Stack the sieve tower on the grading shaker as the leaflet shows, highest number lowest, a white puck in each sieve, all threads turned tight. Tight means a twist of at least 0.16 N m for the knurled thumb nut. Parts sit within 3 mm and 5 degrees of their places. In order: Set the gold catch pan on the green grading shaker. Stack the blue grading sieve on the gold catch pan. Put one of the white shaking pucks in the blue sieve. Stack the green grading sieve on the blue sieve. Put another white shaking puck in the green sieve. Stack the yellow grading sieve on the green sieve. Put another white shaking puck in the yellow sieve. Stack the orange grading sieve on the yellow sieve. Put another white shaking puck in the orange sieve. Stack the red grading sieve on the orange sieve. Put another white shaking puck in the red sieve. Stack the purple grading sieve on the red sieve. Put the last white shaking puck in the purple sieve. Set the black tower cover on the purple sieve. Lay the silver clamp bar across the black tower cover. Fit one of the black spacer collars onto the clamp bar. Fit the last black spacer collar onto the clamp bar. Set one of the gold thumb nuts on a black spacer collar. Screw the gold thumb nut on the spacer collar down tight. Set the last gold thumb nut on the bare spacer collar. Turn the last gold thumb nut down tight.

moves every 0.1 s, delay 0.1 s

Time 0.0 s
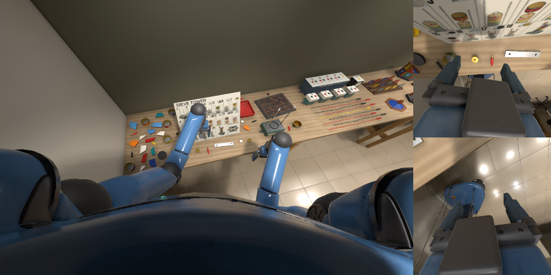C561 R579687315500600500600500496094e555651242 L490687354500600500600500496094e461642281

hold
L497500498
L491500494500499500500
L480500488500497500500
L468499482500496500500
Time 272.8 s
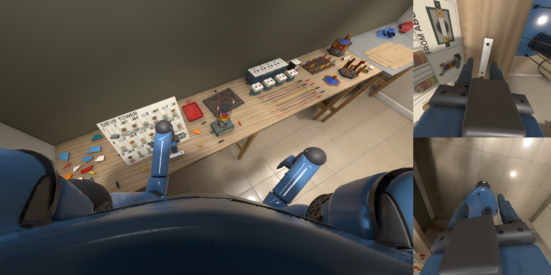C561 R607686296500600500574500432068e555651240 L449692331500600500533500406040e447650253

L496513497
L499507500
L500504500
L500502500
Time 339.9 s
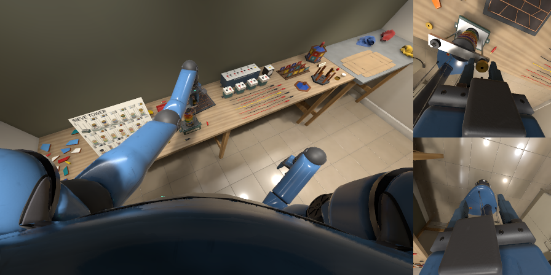C561 R607687296500600500574500432068e555651240 L479663400500600500570500572035e463605321

L500500500500443500500
L500499500500443500500
L500499499500443500500
L500500499500443500500
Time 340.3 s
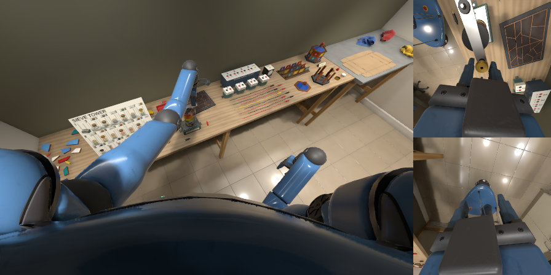C561 R607687296500600500574500432068e555651240 L479663400500600500490500599035e463605321

L500500500500444500486
L500500500500452500500
L500500500500466500500
L500500500500494500500
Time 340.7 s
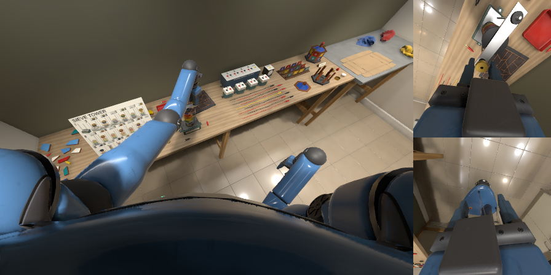C561 R607687296500600500574500432068e555651240 L479663400500600500417500556027e463605321

L500500500500522500500
L500500500500542500494
L500500500500553500500
L500500500500557500500
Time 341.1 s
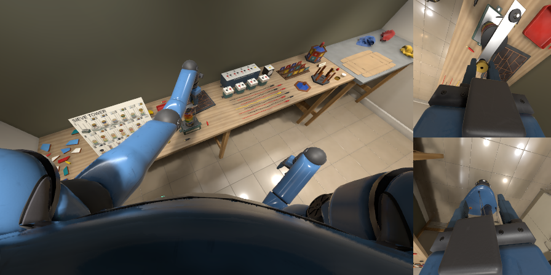C561 R607687296500600500574500432068e555651240 L479663400500600500436500577027e463605322

L500500499500557500500
L500500499500557500500
L500500499500557500500
L500500499500557500500
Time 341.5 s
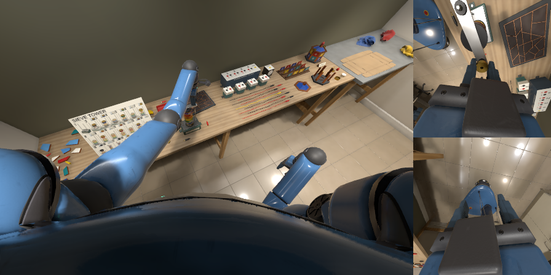C561 R607687296500600500574500432068e555651240 L479663400500600500528500596027e463605321

L500500499500557500500
L500500499500557500500
L500500499500557500500
L500500499500557500500
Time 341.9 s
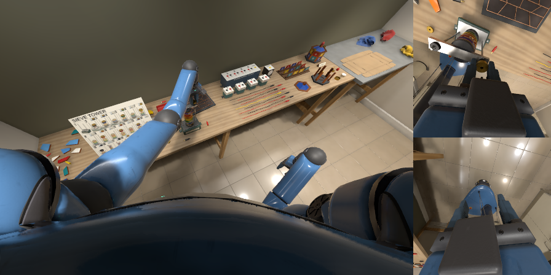C561 R607687296500600500574500432068e555651240 L479663400500600500591500540027e463605321

L500500499500557500500
L500500499500557500500
L500500499500557500500
L500500499500557500500
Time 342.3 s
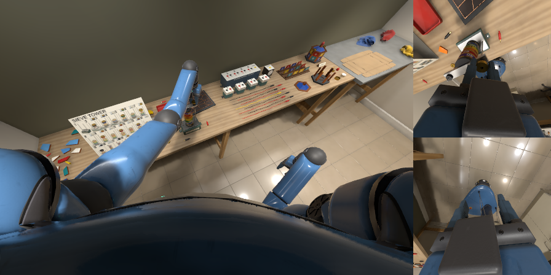C561 R607687296500600500574500432068e555651240 L479663400500600500590500456027e463605321

L499500499500557500500
L499500499500558500500
L499500499500558500500
L499500499500557500500
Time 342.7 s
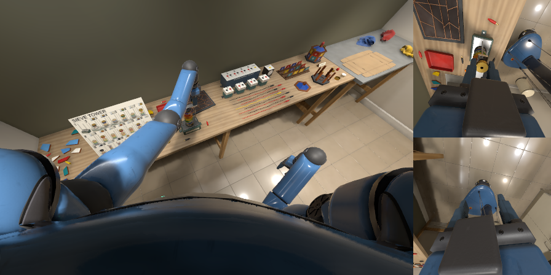C561 R607687296500600500574500432068e555651240 L479663400500600500524500403027e462606321

L499500499500557500500
L499500499500557500500
L499500499500557501500
L499500499500557501500
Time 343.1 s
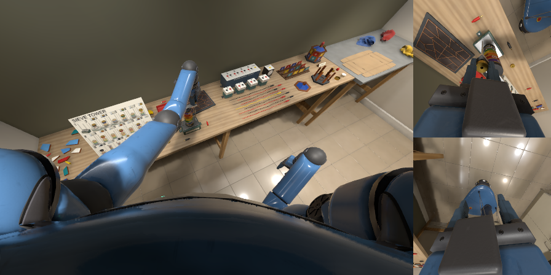C561 R607687296500600500574500432068e555651240 L479663400500600500442501419027e463606321

L500500500500556500510
L499500500500547500508
L499500500500536501500
L499500500500521501500
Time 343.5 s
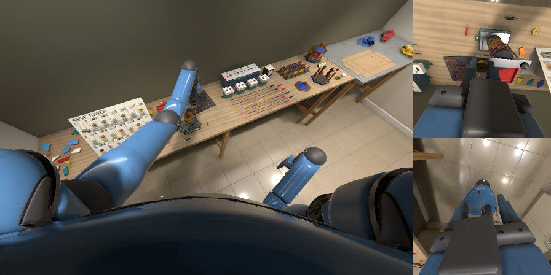C561 R607687296500600500574500432068e555651240 L479663400500600500403501475027e463605321

L500500500500507500500
hold
hold
hold
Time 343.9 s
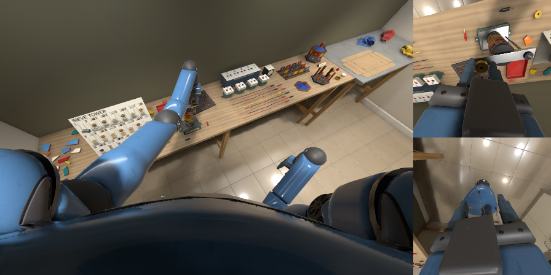C561 R607687296500600500574500432068e555651240 L479663400500600500400500494035e463605321

hold
L500499499500485500500
L500499499500469500500
L500500500500457500500
L500500500500448500500
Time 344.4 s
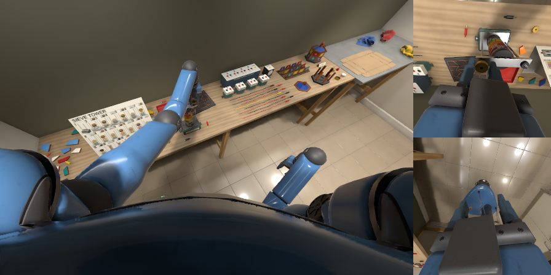C561 R607687296500600500574500432068e555651240 L479663400500600500411500455035e463605321

L500500500500444500500
L500500500500443500500
L500499500500443500500
L499499500500443500500
